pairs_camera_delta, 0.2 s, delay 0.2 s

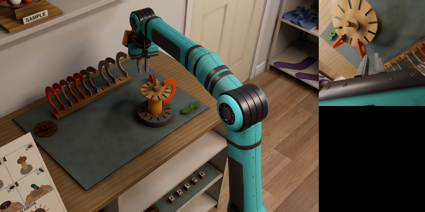R -66 -147 1678, -3 76 65, -95 19 -26, 18. Base. Camera 1176, 3 -76 -65

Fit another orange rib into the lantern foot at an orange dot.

position x=-118 y=+18 z=-9 rotation rx=+1.7 ry=-10.0 rz=-7.9 | base forward=+0 left=+0 turn_left=+0.0
